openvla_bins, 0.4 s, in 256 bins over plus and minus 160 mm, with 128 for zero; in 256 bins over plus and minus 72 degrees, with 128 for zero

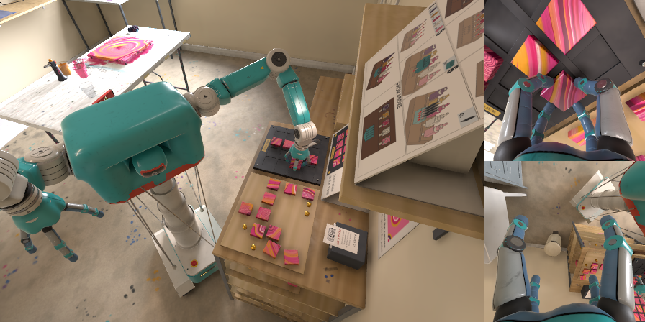R -400 159 558, 5 64 77, 83 -46 33, 126, tips 0 -73 123, 72 0 123, 0 72 123, -72 0 123. L 253 11 1135, 2 59 81, 94 26 -21, 45, tips 0 28 123, 30 0 123, 0 -30 123, -29 0 123. Base. Camera 1781, -4 -64 -76

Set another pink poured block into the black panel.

128 128 128 128 128 128 255 128 128 128 128 128 128 128 128 128 128 128 128 128 129 129 128 128 128 61 128 128 128 128 128 128 128 128 128 128 128 128 128 128 128
